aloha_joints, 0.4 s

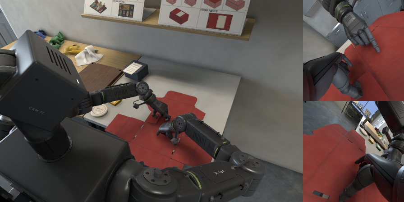R joints 56 38 -82 96 79 -45 -30, 461 -49 10, 1 0 -100, 18 98 0, 62, tips 13 -11 103, 13 90 103, 5 37 62, -8 34 56, -18 33 50. L joints 58 19 -72 57 101 -58 -68, 561 18 14, 1 -10 -100, 0 100 -10, 29, tips 13 -10 91, 13 -68 91, 5 -36 62, -8 -34 56, -18 -33 50. Torso joints 716. Base. Camera -61 -314 817, 62 38 -69, 46 -89 -8
[1.018, 0.323, -1.256, 1.003, 1.755, -1.006, -1.191, 0.36, 0.013, -0.010, 0.091, 0.013, -0.068, 0.091, 0.005, -0.036, 0.062, -0.008, -0.034, 0.056, -0.018, -0.033, 0.050, 0.973, 0.663, -1.435, 1.675, 1.380, -0.793, -0.516, 0.77, 0.013, -0.011, 0.103, 0.013, 0.090, 0.103, 0.005, 0.037, 0.062, -0.008, 0.034, 0.056, -0.018, 0.033, 0.050, 0.716, 0.000, 0.000, 0.000]

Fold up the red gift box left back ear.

[1.089, 0.501, -1.227, 1.199, 1.804, -1.097, -1.114, 0.35, 0.013, -0.012, 0.091, 0.013, -0.068, 0.091, 0.005, -0.036, 0.062, -0.008, -0.034, 0.056, -0.018, -0.033, 0.051, 0.951, 0.659, -1.438, 1.651, 1.394, -0.770, -0.551, 0.59, 0.016, 0.002, 0.107, 0.014, 0.085, 0.105, 0.005, 0.036, 0.063, -0.008, 0.034, 0.055, -0.017, 0.033, 0.050, 0.715, 0.000, 0.000, 0.000]
